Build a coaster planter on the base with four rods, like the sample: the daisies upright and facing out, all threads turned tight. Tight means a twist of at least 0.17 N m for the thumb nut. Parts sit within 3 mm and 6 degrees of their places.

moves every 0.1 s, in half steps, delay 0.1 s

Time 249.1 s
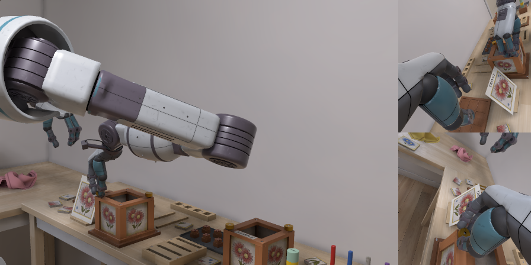C511 R423628656499600502454498589015t521540653i534575654m508576654e522564556 L379600712517599498402517508037t522470653i534413655m509414654e246512680

R500500500500458500500t500499500i500502500m500502500
R500498500498442501500t500496500i500505500m500505500
R501498502498434501500t500494501m501505500e509440541
R502498503498432501500
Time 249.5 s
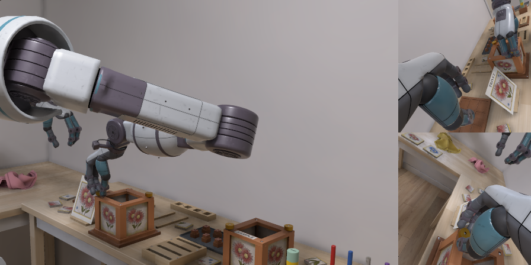C511 R423628655499600501430498571020t521538652i534578654m509580654e523558559 L379600713517599498402517508037t522470653i534413655m509414654e246512680

R502498503498432501500i499502500m500501500
R500500503498430501500t501500500m500499500e489486554
R500500503498426501500e484486566
R500498503497416500500
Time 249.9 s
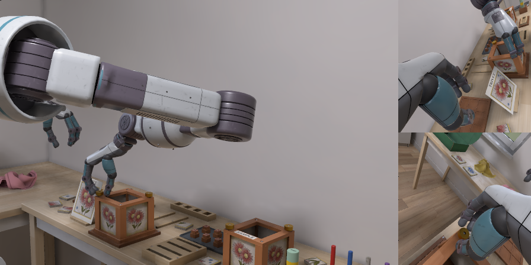C511 R423627656498600501404498529028t521534653i534581654m509583654e523551569 L379600713517599498402517508037t522470653i534413655m509414654e246512680

R498498501497408500500
R498500501497398500500e451504600
R498500501498390497500
R498500504498388497500e435488615
